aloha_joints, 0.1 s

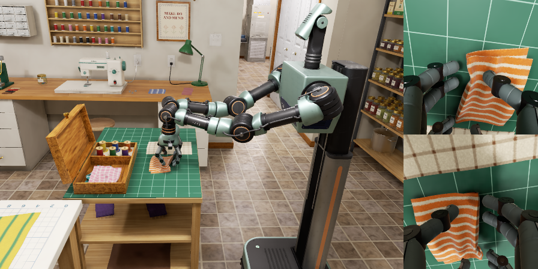R joints 57 -18 42 -8 -100 -162, 651 -54 896, 0 3 -100, -100 8 1, 29, tips 0 -24 146, 12 23 147, -12 22 147. L joints 57 -18 42 -9 -99 -161, 651 51 896, 0 -2 -100, 100 9 0, 29, tips 0 24 145, 12 -22 147, -12 -23 147. Torso joints 700. Base. Camera 569 1316 1582, -4 -92 -40, -100 3 3
[0.991, -0.322, 0.733, -0.158, -1.734, -2.803, 0.23, 0.000, 0.024, 0.145, 0.012, -0.022, 0.147, -0.012, -0.023, 0.147, 0.992, -0.313, 0.733, -0.144, -1.740, -2.819, 0.23, 0.000, -0.024, 0.146, 0.012, 0.023, 0.147, -0.012, 0.022, 0.147, 0.700, 0.000, 0.000, 0.000]

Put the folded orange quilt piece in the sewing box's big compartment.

[0.989, -0.322, 0.728, -0.159, -1.728, -2.803, 0.25, 0.000, 0.025, 0.145, 0.012, -0.024, 0.146, -0.012, -0.024, 0.147, 0.956, -0.326, 0.793, -0.172, -1.759, -2.806, 0.25, 0.000, -0.025, 0.146, 0.012, 0.024, 0.147, -0.012, 0.024, 0.146, 0.700, 0.000, 0.000, 0.000]
